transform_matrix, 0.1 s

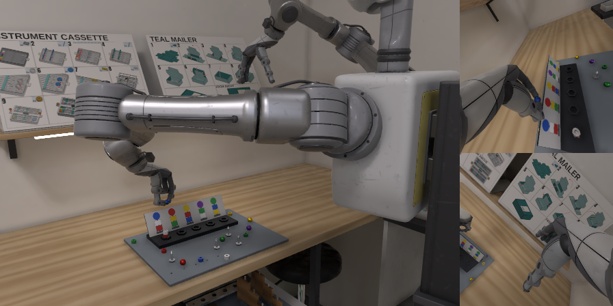R 547 -140 451, -1 0 -100, 100 0 -1, 104, tips 9 -10 133, 25 112 135, 7 113 135, -11 113 131. L 636 179 95, -19 -7 -98, -30 95 -1, 2, tips 17 -37 123, 19 -64 124, 7 -47 73, -11 -45 65. Base. Camera -249 820 497, 67 -70 -23, -73 -69 -2
right matrix: 0.000 1.000 -0.005 0.547 1.000 0.000 0.000 -0.140 0.000 -0.005 -1.000 0.451; gripper: 0.104; thumb: 0.009 -0.010 0.133; index: 0.025 0.112 0.135; middle: 0.007 0.113 0.135; ring: -0.011 0.113 0.131
left matrix: -0.935 -0.301 -0.190 0.636 -0.293 0.954 -0.069 0.179 0.202 -0.009 -0.979 0.095; gripper: 0.002; thumb: 0.017 -0.037 0.123; index: 0.019 -0.064 0.124; middle: 0.007 -0.047 0.073; ring: -0.011 -0.045 0.065
base: 0.000 0.000 0.000

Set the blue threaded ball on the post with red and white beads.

right matrix: 0.000 1.000 -0.003 0.544 1.000 0.000 -0.002 -0.139 -0.002 -0.003 -1.000 0.452
left matrix: -0.807 -0.566 -0.166 0.621 -0.552 0.824 -0.124 0.191 0.208 -0.008 -0.978 0.098; gripper: 0.000; thumb: 0.017 -0.043 0.121; index: 0.019 -0.058 0.122; middle: 0.007 -0.048 0.071; ring: -0.011 -0.046 0.063
base: 0.000 0.000 -0.001
